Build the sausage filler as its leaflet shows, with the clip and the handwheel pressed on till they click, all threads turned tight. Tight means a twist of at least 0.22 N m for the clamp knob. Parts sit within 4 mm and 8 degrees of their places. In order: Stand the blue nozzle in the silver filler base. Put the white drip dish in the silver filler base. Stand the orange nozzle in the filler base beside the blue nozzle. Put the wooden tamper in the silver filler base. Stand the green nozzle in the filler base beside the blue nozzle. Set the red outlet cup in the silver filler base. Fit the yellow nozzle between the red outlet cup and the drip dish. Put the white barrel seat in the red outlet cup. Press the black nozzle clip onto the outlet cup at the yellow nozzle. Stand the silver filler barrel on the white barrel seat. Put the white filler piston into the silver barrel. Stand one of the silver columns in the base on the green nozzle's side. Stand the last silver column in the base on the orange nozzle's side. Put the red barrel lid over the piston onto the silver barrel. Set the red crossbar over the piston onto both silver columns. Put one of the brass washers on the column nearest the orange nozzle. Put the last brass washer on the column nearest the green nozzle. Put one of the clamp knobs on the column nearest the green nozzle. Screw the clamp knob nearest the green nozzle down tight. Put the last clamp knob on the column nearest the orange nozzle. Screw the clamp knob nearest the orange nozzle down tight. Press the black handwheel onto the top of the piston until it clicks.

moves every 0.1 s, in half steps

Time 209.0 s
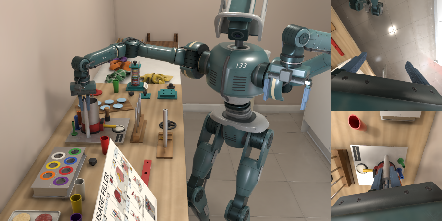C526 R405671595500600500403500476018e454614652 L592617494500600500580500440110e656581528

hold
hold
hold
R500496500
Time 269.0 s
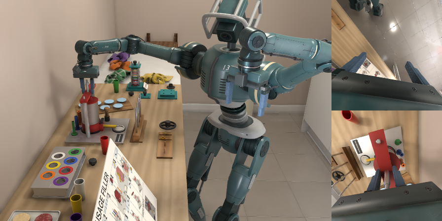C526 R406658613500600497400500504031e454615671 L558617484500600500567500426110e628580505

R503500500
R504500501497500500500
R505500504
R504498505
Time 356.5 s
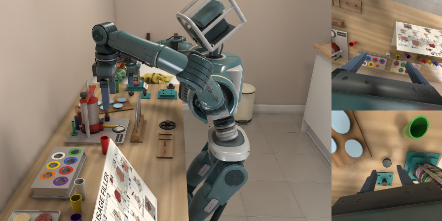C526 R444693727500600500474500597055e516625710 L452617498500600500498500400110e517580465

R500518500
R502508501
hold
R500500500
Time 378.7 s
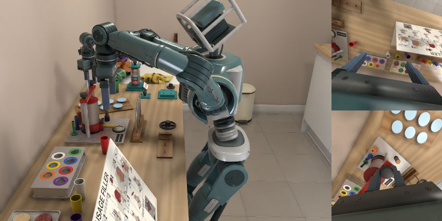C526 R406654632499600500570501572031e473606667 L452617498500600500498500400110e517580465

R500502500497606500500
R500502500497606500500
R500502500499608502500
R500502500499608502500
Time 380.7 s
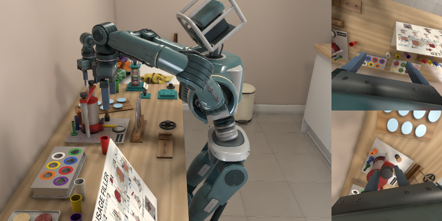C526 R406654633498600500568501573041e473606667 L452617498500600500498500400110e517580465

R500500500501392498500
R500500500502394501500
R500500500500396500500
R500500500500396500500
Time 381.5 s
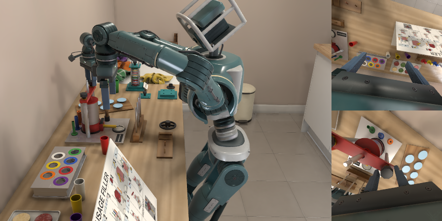C526 R406654632498600500427499568041e473608668 L452617498500600500498500400110e517580465

R500500500501394498500
R500500500500394500500
R500500500500394500500
R500500500502392501500
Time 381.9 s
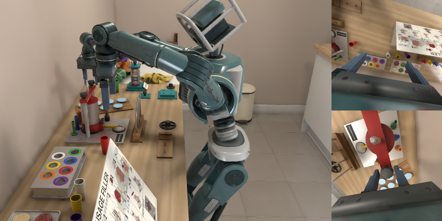C526 R406654633499600499400499496041e473610668 L452617498500600500498500400110e517580465

R500500500502392501500
R500500500500394500500
R500500500501394498500
R500500500503394500500
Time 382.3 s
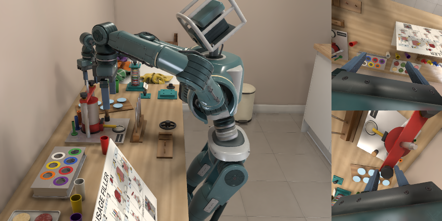C526 R406654633499600500432499427041e472611668 L452617498500600500498500400110e517580465

R500500500500394500500
R500500500500394500500
R499500502500402500500
R500500500500436500500
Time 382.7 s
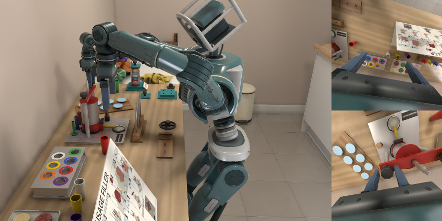C526 R406654633499600499498499400041e472612668 L452617498500600500498500400110e517580465

hold
R500500500
hold
R500500500502500501460
hold
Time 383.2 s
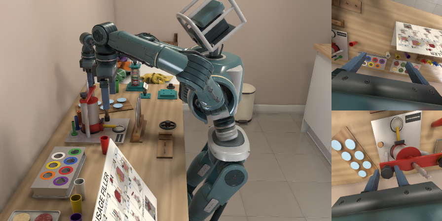C526 R406654633499600500502500400038e472612668 L452617498500600500498500400110e517580465

R500500500500500500500
hold
R500500500500508500500
R500500500500544500500e501490498
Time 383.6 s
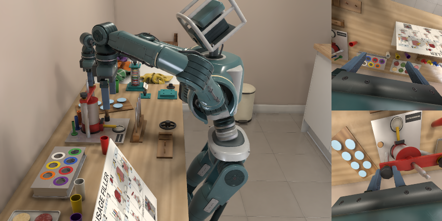C526 R406654632498600500500500400031e472612668 L452617498500600500498500400110e517580465

R500500500498582499500
R500500500498604499500
R499500502498606499500
R499500502497604500500
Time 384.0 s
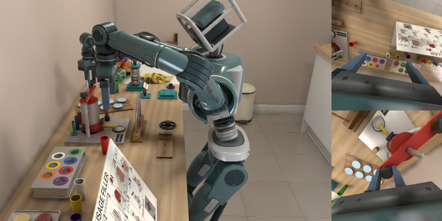C526 R406654632499600500438500422031e472611667 L452617498500600500498500400110e517580465

R499500502497608500500
R500500500497606500500
R500500500497606500500
R500500500499606502500
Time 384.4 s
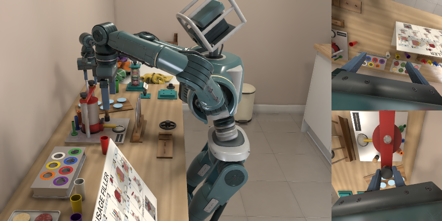C526 R406654632500600500401500489031e472610667 L452617498500600500498500400110e517580465

R499500502499606502500
R500500503499606502500e505488504
R502500501499606502500
R502500501499606502500
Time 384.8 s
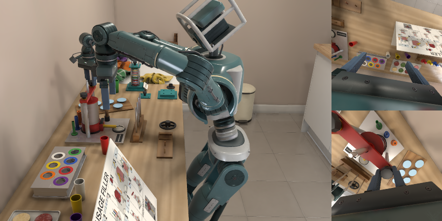C526 R406654632500600500422500562031e473608667 L452617498500600500498500400110e517580465

R502500501499606502500
R502500501499606502500
R502500501500606500500
R502500501500604500500
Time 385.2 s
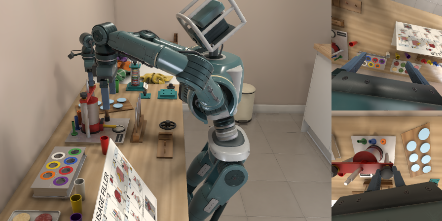C526 R406654632499600499489500599031e473608667 L452617498500600500498500400110e517580465

R502500501500606500500
R502500501500606500500
R502500501500606500500
R502500501500608500500
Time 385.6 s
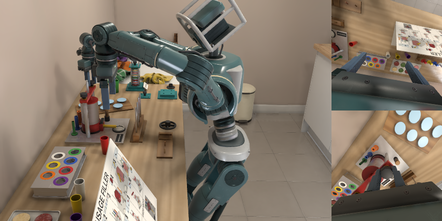C526 R406654632499600500562501579031e473607667 L452617498500600500498500400110e517580465

R502500501499608502500e503486500
R500500500499608502500
R500500500499604502500
R500500500499606502500
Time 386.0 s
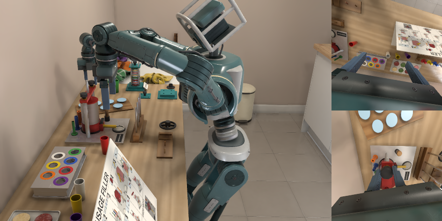C526 R406654633499600500599501512031e473605666 L452617498500600500498500400110e517580465

R500500500499608502500
R500500500499608502500
R500500500499600502510
R500500500499564502500
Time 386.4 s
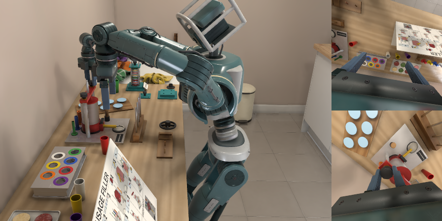C526 R406654633499600500579500439033e474603666 L452617498500600500498500400110e517580465

hold
hold
R500500500500492500500
R500500500500456500500
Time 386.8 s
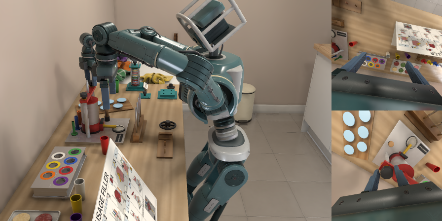C526 R406654633499600500574501433041e474603666 L452617498500600500498500400110e517580465

R500500500500418500500
R500500500500398500500
R500502500500394500500
R500500500502392501500
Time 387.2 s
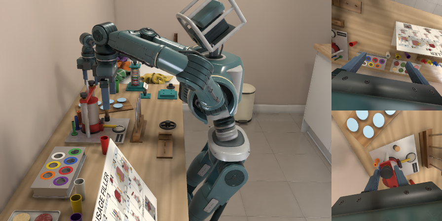C526 R406654632499600499600501494041e473605667 L452617498500600500498500400110e517580465

R500500500502392501500
R500500500500394500500
R500500500500394500500e500498500
R500500500500392500500
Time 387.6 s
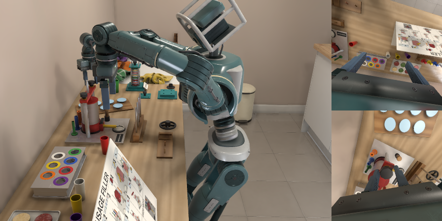C526 R406654633499600499574501567041e473606667 L452617498500600500498500400110e517580465

R500498500502394501500
R500500500502394501500
R500500500500396500500
R500500500501394498500
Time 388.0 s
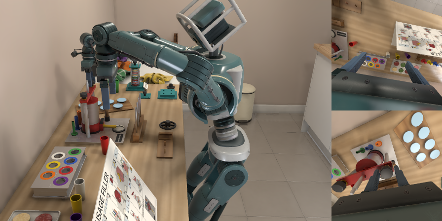C526 R406654632499600499505501600041e473607667 L452617498500600500498500400110e517580465

R500500500502394501500
R498502499500394500500
R500500500500392500500
R500500500500394500500
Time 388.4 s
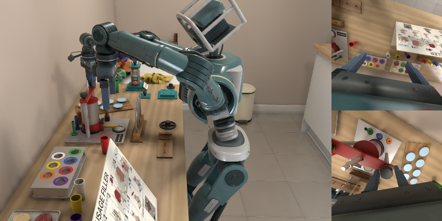C526 R406654632499600499433500574041e473609668 L452617498500600500498500400110e517580465

R500500500502394501500
R499500502502394501500
R500500500500394500500
R500500500501394498500
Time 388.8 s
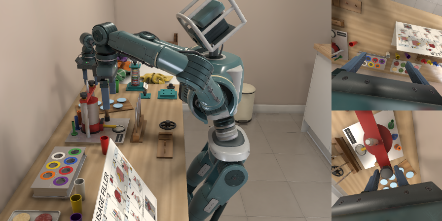C526 R406654632499600499400499505041e473610668 L452617498500600500498500400110e517580465

R500500500503394500500
R500500500502396501500
R500500500500396500500
R500500500500394500500e500498500
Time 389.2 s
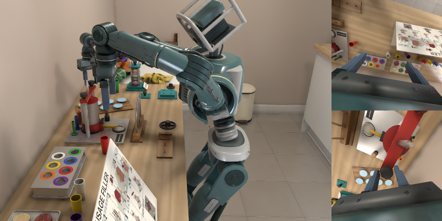C526 R406654633499600500426499433041e472611668 L452617498500600500498500400110e517580465

R500500500500394500500
R500500500500394500500
R500500500503402500500
R500500500502438501500
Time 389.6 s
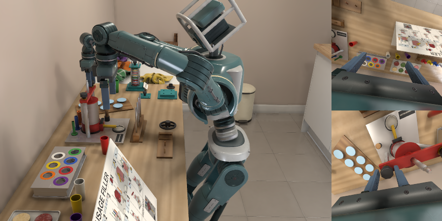C526 R406654633499600500493499400041e472611668 L452617498500600500498500400110e517580465

R500500500500476500500
hold
hold
R500500500500500500460
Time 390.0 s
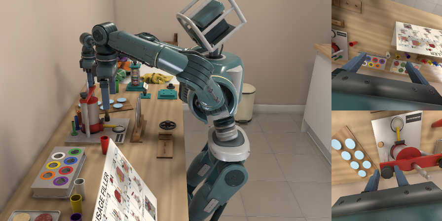C526 R406654633499600499503499400041e472612668 L452617498500600500498500400110e517580465

hold
hold
hold
R500500500500508500500
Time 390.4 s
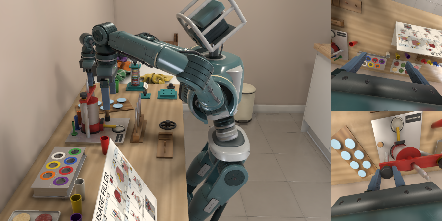C526 R406654632499600499503499400031e472612668 L452617498500600500498500400110e517580465

R500500500500544500500
R500500500500584500500
R500500500500602500500
R500500500500606500500
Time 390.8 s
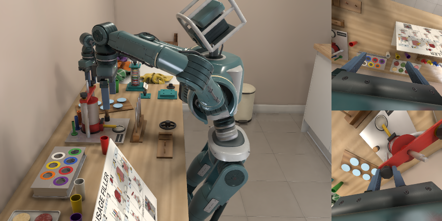C526 R406654632499600500446499416031e472611668 L452617498500600500498500400110e517580465

R500500500498606499500
R500500500498606499500e503492500
R500500500497606500500
R500500500497608500500
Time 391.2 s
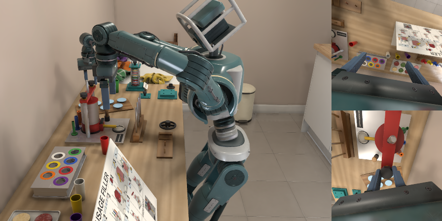C526 R406654632499600500402499479031e472610667 L452617498500600500498500400110e517580465

R500500500499606502500
R500500500499608502500
R500500500499608502500
R500500500499606502500
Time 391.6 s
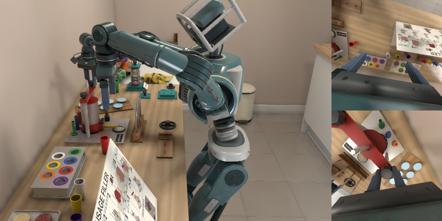C526 R406654632499600500416499554031e472610667 L452617498500600500498500400110e517580465

R500500500499608502500
R500500500499608502500e506486502
R500500500499606502500
R500500500499606502500
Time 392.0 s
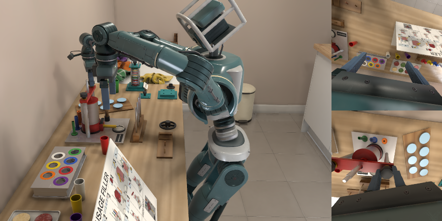C526 R406654632499600500480500598031e473608667 L452617498500600500498500400110e517580465

R500500500499608502500
R500500500499604502500
R500500500499606502500
R500500500499606502500
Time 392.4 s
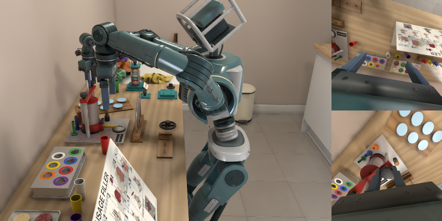C526 R406654632499600500555500583031e473607667 L452617498500600500498500400110e517580465

R500500500499606502500
R500500500499606502500
R500500500499608502500
R500500500499608502500
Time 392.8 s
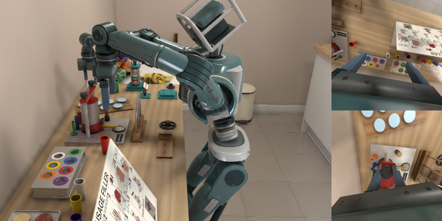C526 R406654632500600500598500520031e473606666 L452617498500600500498500400110e517580465

R500502500499606502500
R500502500499600502510
R500502500499564502500
hold
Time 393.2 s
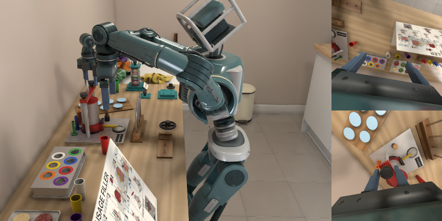C526 R406655632499600499593501463041e473605666 L452617498500600500498500400110e517580465

hold
R500498500502494501500
R500498500502458501500
R500500500500416500500e502500501
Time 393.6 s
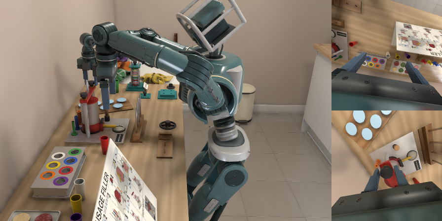C526 R406654632499600500599501484041e474605667 L452617498500600500498500400110e517580465

R500502500500396500500
R500500500500394500500
R500500500500394500500
R500500500500394500500
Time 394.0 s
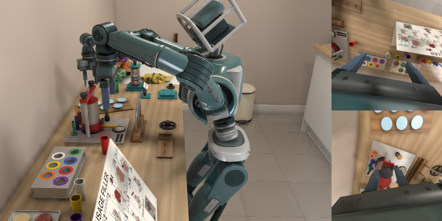C526 R406654632499600499581501558041e473606667 L452617498500600500498500400110e517580465

R500500500502394501500
R500500500502394501500
R500500500500394500500
R500500500500394500500
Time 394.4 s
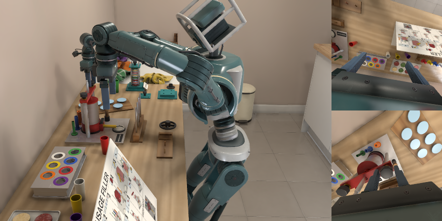C526 R406654632499600499517501599041e473608667 L452617498500600500498500400110e517580465

R499500502502394501500
R500500500502394501500
R500500500501392498500
R500500500501392498500
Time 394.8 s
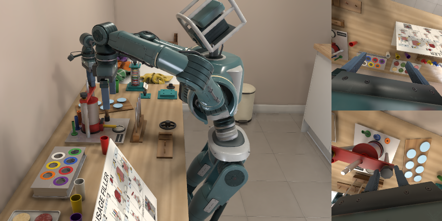C526 R406654633499600500442500581041e473609668 L452617498500600500498500400110e517580465

R500500500500392500500e500498500
R500500500500402500500
R500500500502438501500
R500500500500476500500
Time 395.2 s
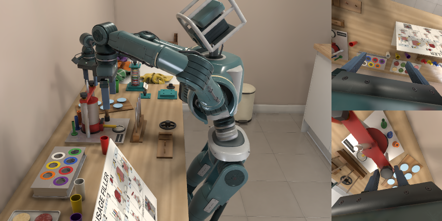C526 R406655632499600500407499537041e473609668 L452617498500600500498500400110e517580465

hold
hold
R500500500500500500460
hold
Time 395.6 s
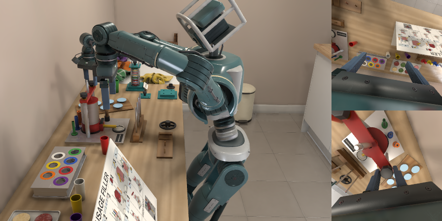C526 R406654633499600499407499537033e473609668 L452617498500600500498500400110e517580465

hold
hold
R500500500500504500500
R500500500500522500500
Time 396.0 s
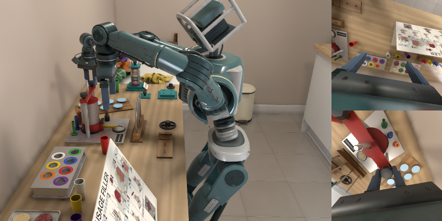C526 R406654633499600499408499539031e473609668 L452617498500600500498500400110e517580465

R500500500500542500500
R500500500500550500500
R500500500500552500500
R500500500500552500500
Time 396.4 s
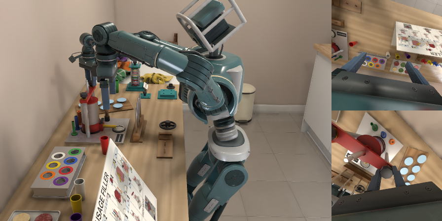C526 R406654633499600500428500570031e473609668 L452617498500600500498500400110e517580465

R498500499500552500500
R498500499500552500500
R500500500499552502500
R500500500499552502500
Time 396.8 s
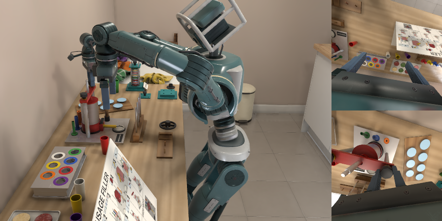C526 R406654633499600500460500592031e473609668 L452617498500600500498500400110e517580465

R500500500500552500500
R500500500500552500500
R500500500500550500500
R500500500500552500500
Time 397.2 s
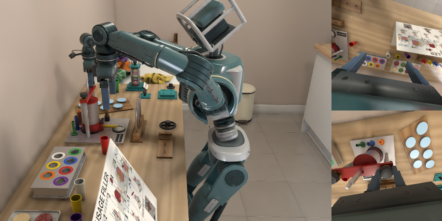C526 R406654632499600500497500600031e473608668 L452617498500600500498500400110e517580465

R499500502500552500500
R499500502500552500500
R499500502500552500500
R499500502499552502500e502492501
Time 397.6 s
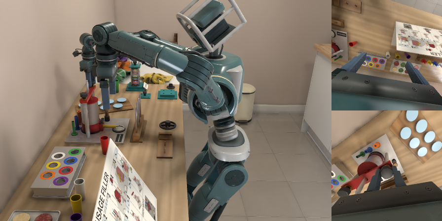C526 R406654632499600500535500594031e473608667 L452617498500600500498500400110e517580465

R499500502499552502500
R499500502499540502500
R500500500500496500500
hold
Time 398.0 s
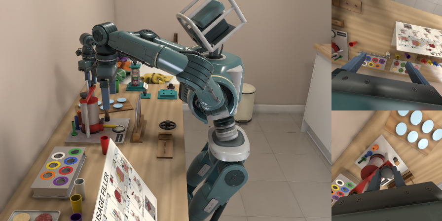C526 R406654632499600500547500588031e473607667 L452617498500600500498500400110e517580465

hold
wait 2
R500500500500496500511
hold
R500500500500498500500
